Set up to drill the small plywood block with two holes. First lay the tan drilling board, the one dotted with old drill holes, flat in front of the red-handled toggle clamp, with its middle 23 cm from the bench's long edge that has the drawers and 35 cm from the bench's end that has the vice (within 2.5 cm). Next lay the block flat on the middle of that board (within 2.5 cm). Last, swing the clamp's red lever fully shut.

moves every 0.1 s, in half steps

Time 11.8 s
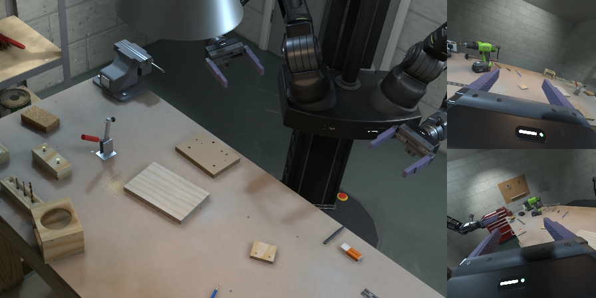C541 R541766642546507411412514455110e570729751 L636776574423507437437493577110e708701660

hold
R503502499502500501500
R509510495508496508500
R519526491517490516500e498482486
R528546491528484526500e496472479
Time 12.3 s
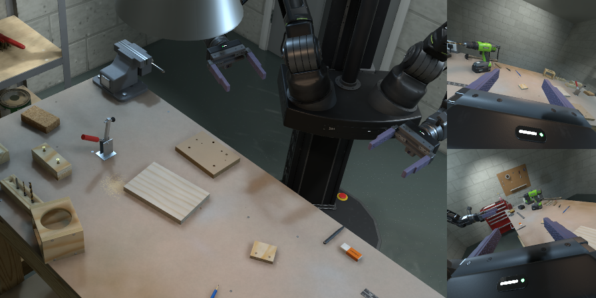C541 R543771641549519415413511452110e570727750 L636776574423507437437493577110e708701660

R532564492539480535500e497458468
R530580496546476544500e497448457
R522592505553470554500e496444446
R507596514553464563500e495442437
R489592519553458567500e492442429
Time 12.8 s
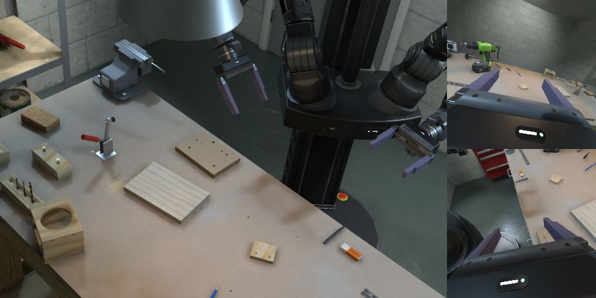C541 R548795642544576452428498430110e568713737 L636776574423507437436493577110e708701659

R472580518550454570500 L502498501
R460564511543450571500
R457548498535446568500
R458534481527444562500
R466524468520444555500
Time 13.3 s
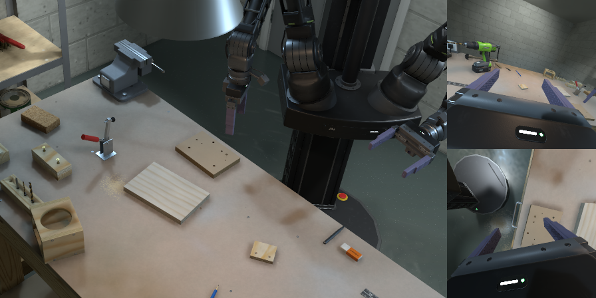C541 R537809641499600495475495403110e566700715 L636776574423507437436493577110e708701660

R477518457513446545500e498478431
R490512454509452535500e500484441
R501510459506460527500e498492455
R506506468501470518500e499496469
R504502480500484509500e499496482
